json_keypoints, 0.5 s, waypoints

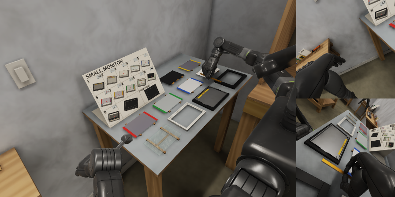R 525 -465 40, 0 0 -100, 1 100 0, 0, tips 18 36 106, 19 55 108, 7 45 65, -10 42 57, -22 41 52. L 439 418 103, 0 0 -100, -99 -17 0, 96, tips 15 12 123, 21 -106 124, 4 -106 125, -13 -107 122, -28 -104 102. Base. Camera 47 508 706, 59 -52 -62, -70 -71 -7
{"right": {"points": [524.5, -465.1, 159.9, 524.9, -475.2, 39.9, 525.1, -455.2, 39.9], "thumb": [18.0, 35.8, 106.1], "index": [19.2, 54.7, 108.0], "middle": [6.6, 44.6, 64.9], "ring": [-10.1, 42.1, 57.3], "little": [-21.7, 41.2, 52.1]}, "left": {"points": [438.2, 418.7, 223.0, 381.5, 408.5, 102.8, 495.8, 428.5, 103.2], "thumb": [15.1, 12.1, 123.1], "index": [21.1, -105.7, 124.2], "middle": [4.0, -106.3, 125.3], "ring": [-12.5, -106.8, 121.6], "little": [-28.2, -104.4, 102.2]}, "base": [0.0, 0.0, 0.000]}

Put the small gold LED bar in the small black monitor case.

{"right": {"points": [517.1, -449.2, 170.0, 515.7, -458.3, 49.9, 519.7, -438.7, 50.1], "thumb": [18.5, 39.3, 104.6], "index": [19.8, 50.7, 105.9], "middle": [6.6, 44.1, 65.3], "ring": [-10.1, 43.0, 57.0], "little": [-21.3, 41.0, 52.2]}, "left": {"points": [438.5, 418.6, 222.9, 381.9, 408.4, 102.6, 496.1, 428.4, 103.1], "thumb": [15.0, 12.0, 123.1], "index": [21.1, -105.6, 124.2], "middle": [4.0, -106.2, 125.3], "ring": [-12.6, -106.9, 121.5]}}
